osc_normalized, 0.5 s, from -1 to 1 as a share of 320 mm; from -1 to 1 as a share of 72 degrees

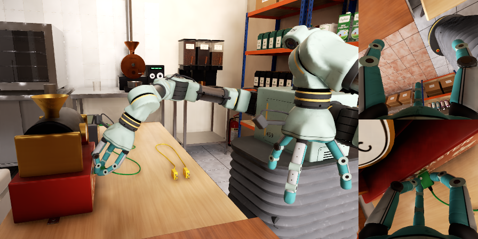R 703 -51 911, 56 -5 -83, -78 -36 -51, 13, tips 0 -2 145, 27 20 145, -4 6 147. L 331 308 986, 0 0 -100, 0 -100 0, 142, tips 0 82 147, 71 -41 147, -71 -41 147. Base. Camera 724 638 1209, -35 -91 -22, -93 36 1

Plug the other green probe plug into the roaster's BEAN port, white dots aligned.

[-0.032, 0.011, -0.003, 0.000, 0.000, 0.000, 0.54, 0.000, -0.003, 0.000, 0.000, 0.000, 0.000, 0.000, 0.000, 0.000, 0.003, -0.001, -0.001, 0.000, 0.000, 0.000, -1.00, 0.000, 0.000, 0.000, 0.000, 0.000, 0.000, 0.000, 0.000, 0.000, 0.001, 0.000, 0.000]
